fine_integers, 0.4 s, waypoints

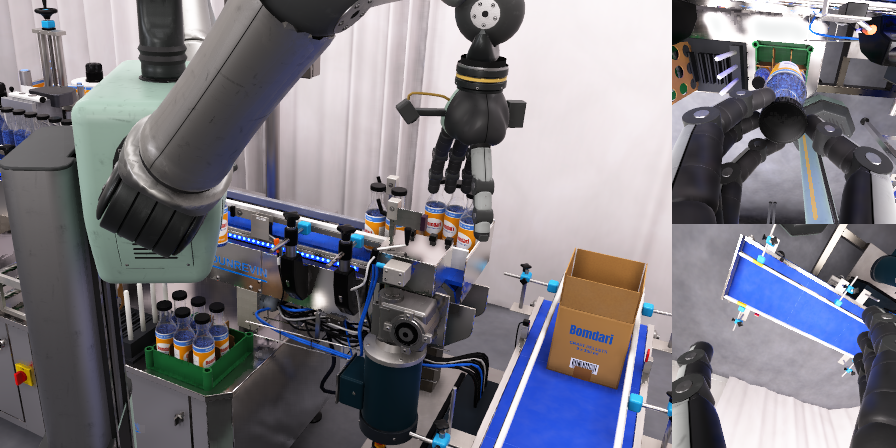R 446 -190 839, 0 0 -100, 0 100 0, 126, tips 0 -75 145, 23 74 147, 0 74 147, -23 74 147. L 57 725 536, -2 3 -100, 85 -53 -3, 34, tips 0 25 144, 23 -16 146, 0 -26 146, -23 -4 145. Base. Camera 201 -945 1146, 10 91 -40, 100 -9 4
44599,-18964,83915,-2,31405,76,12610,0,-7530,14509,2303,7362,14674,0,7362,14674,-2303,7362,14674,5669,72513,53620,-27156,-15045,-22,3426,0,2546,14431,2303,-1641,14647,0,-2650,14630,-2303,-420,14504,0,0,0

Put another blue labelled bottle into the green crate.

44611,-18976,83920,1,31392,85,12610,0,-7528,14510,2303,7360,14675,0,7360,14675,-2303,7360,14675,-951,74429,40608,-27054,-15148,-61,1959,0,350,13608,2303,-207,14107,0,-1305,14239,-2303,215,14272,7,-7,-3
